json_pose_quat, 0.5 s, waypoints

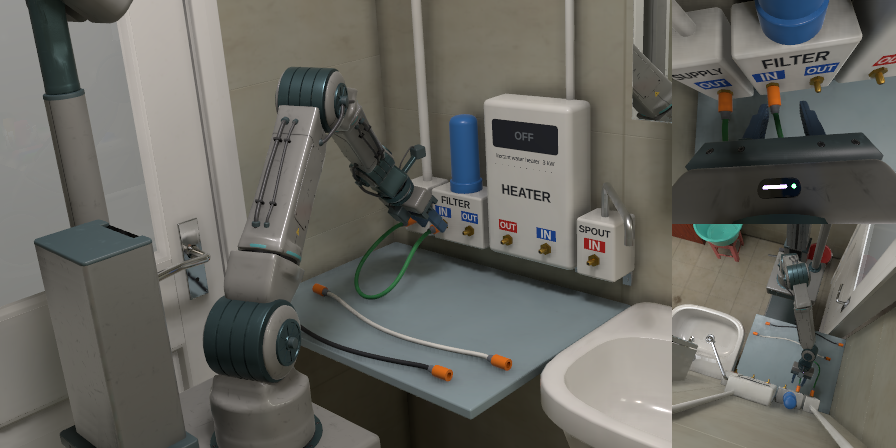R 703 243 951, 68 -3 -74, -5 -100 -1, 44. Camera -555 -928 1558, 61 72 -33, 74 -67 -10
{"arm": {"position": [0.703, 0.243, 0.951], "rotation": [0.006, 0.931, -0.024, 0.363], "gripper": 0.044}}

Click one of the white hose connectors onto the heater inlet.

{"arm": {"position": [0.608, 0.125, 0.965], "rotation": [0.109, 0.887, -0.290, 0.343]}}
